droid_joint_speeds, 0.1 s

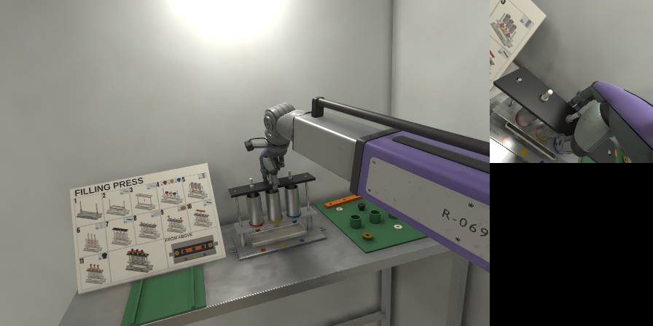R joints -16 100 150 -9 -66 13, 752 195 1060, -2 -2 -100, 100 7 -2, 51, tips 16 15 122, 24 82 123, 6 81 123, -8 28 64, -17 31 56. Torso joints 650. Base. Camera 8 356 1366, 95 -12 -29, -16 -98 -14

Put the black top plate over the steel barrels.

[0.00, -0.08, -0.012, -0.01, 0.08, 0.01, 0.60, 0.000, 0.000, 0.000, 0.000, 0.000, 0.000, 0.000, 0.000, 0.000, 0.000, 0.000, 0.000, 0.000, 0.000, 0.000, 0.000, 0.000, 0.000, 0.00]
